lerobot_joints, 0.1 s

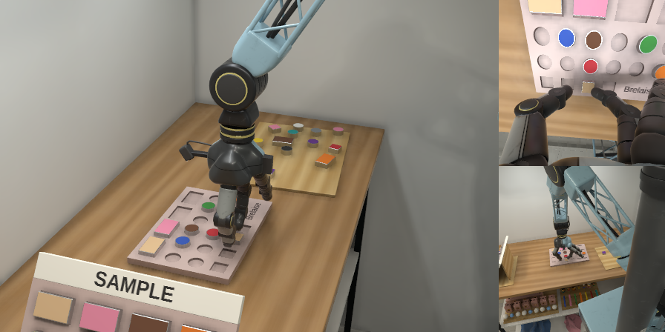R joints -26 44 -19 108 29 31 89, 683 143 52, 1 4 -100, -20 -98 -4, 33, tips 0 -29 176, 30 123 159, 0 27 178, -30 123 158. Torso joints 533. Camera 583 1146 694, 7 -89 -46, -100 -9 3
{"j1.pos": -26.5, "j2.pos": 44.4, "j3.pos": -18.5, "j4.pos": 107.9, "j5.pos": 29.2, "j6.pos": 31.3, "j7.pos": 89.2, "grip.pos": 22, "thumb_x.pos": 0.0, "thumb_y.pos": -29.1, "thumb_z.pos": 176.0, "index_x.pos": 30.3, "index_y.pos": 122.5, "index_z.pos": 159.0, "middle_x.pos": 0.0, "middle_y.pos": 27.1, "middle_z.pos": 177.9, "ring_x.pos": -30.3, "ring_y.pos": 122.8, "ring_z.pos": 158.4, "t1.pos": 533.3}

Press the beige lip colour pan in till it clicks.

{"j1.pos": -25.0, "j2.pos": 45.0, "j3.pos": -16.4, "j4.pos": 107.6, "j5.pos": 30.8, "j6.pos": 30.4, "j7.pos": 87.7, "grip.pos": 22, "thumb_x.pos": 0.0, "thumb_y.pos": -29.2, "thumb_z.pos": 176.1, "index_x.pos": 30.3, "index_y.pos": 124.4, "index_z.pos": 157.0, "middle_x.pos": 0.0, "middle_y.pos": 26.7, "middle_z.pos": 177.8, "ring_x.pos": -30.3, "ring_y.pos": 124.0, "ring_z.pos": 157.4, "t1.pos": 533.2}
